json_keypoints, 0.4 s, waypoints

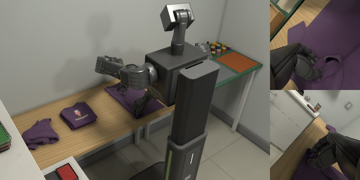R 244 59 22, 0 27 -96, -1 96 27, 18, tips 13 23 105, 17 54 105, 4 53 105, -11 53 102, -23 54 92. L 513 0 21, 0 35 -94, 15 93 35, 20, tips 12 -22 104, 17 -54 105, 3 -54 105, -10 -54 102, -23 -56 92. Base. Camera -800 892 1181, 64 -49 -59, -59 -81 3
{"right": {"points": [244.6, 26.5, 137.5, 244.3, 40.8, 16.9, 243.9, 77.5, 27.3], "thumb": [12.9, 22.7, 104.5], "index": [17.3, 53.7, 104.8], "middle": [3.6, 53.2, 104.8], "ring": [-10.7, 53.2, 101.9], "little": [-23.4, 54.5, 91.7]}, "left": {"points": [514.0, -42.3, 133.2, 516.4, 18.6, 27.9, 510.5, -18.2, 14.0], "thumb": [12.5, -21.9, 104.5], "index": [17.3, -54.2, 105.0], "middle": [3.5, -54.3, 104.9], "ring": [-10.3, -54.1, 102.1], "little": [-23.3, -55.9, 91.8]}, "base": [0.0, 0.0, 0.000]}

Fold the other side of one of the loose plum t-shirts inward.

{"right": {"points": [243.4, 20.2, 145.2, 243.6, 17.6, 22.9, 243.2, 64.6, 31.2], "thumb": [12.7, 19.3, 104.5], "index": [17.3, 58.7, 105.8], "middle": [3.6, 60.0, 104.9], "ring": [-10.7, 59.2, 101.9], "little": [-23.3, 61.6, 91.7]}, "left": {"points": [515.0, -50.4, 138.2, 515.3, -1.4, 26.1, 512.4, -48.2, 15.8], "thumb": [12.6, -18.9, 104.4], "index": [17.4, -59.5, 105.1], "middle": [3.5, -59.7, 105.1], "ring": [-10.3, -59.1, 102.1], "little": [-23.3, -61.4, 91.8]}, "base": [0.0, -0.1, 0.000]}
